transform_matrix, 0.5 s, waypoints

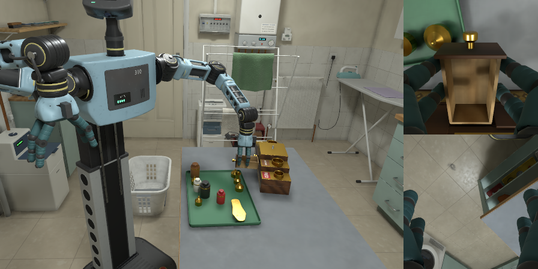R 327 -372 393, 0 0 -100, 0 100 0, 112, tips 19 -66 131, 19 66 131, -19 66 131, -19 -66 131. L 409 393 71, 0 0 -100, -51 86 0, 52, tips 19 34 131, 19 -35 131, -19 -34 131, -19 34 131. Base. Camera 936 -655 707, -54 74 -41, 80 60 4
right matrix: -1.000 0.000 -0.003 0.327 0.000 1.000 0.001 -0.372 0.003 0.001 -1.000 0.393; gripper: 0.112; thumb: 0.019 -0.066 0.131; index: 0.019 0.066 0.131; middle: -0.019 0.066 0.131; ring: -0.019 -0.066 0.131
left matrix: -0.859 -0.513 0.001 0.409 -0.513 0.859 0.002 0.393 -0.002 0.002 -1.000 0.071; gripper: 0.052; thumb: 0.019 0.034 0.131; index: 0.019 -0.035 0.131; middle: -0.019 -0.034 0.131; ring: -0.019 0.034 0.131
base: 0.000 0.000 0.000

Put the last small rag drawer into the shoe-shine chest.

left matrix: -0.856 -0.517 0.003 0.434 -0.517 0.856 0.003 0.408 -0.004 0.001 -1.000 0.071; gripper: 0.038; thumb: 0.019 0.017 0.127; index: 0.019 -0.009 0.125; middle: -0.019 -0.008 0.125; ring: -0.019 0.010 0.125
